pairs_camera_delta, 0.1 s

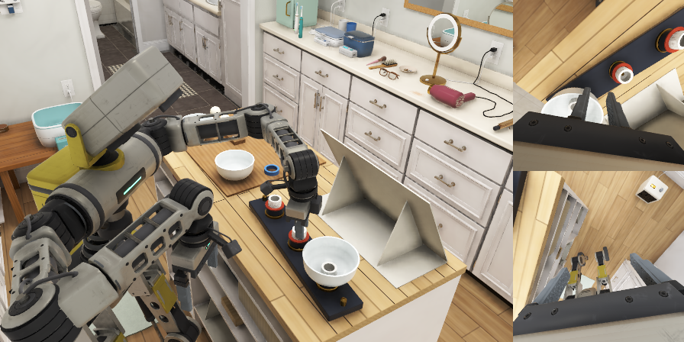R -113 223 879, 0 83 55, -33 52 -79, 110. L 114 143 1099, 6 75 65, 36 -63 69, 30. Base. Camera 881, 0 -83 -55

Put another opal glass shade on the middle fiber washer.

R: position x=+0 y=+0 z=+0 rotation rx=-0.1 ry=+0.0 rz=+0.0 | L: position x=-18 y=-25 z=+47 rotation rx=-0.1 ry=-4.5 rz=-2.3 | base forward=+0 left=+0 turn_left=+0.0
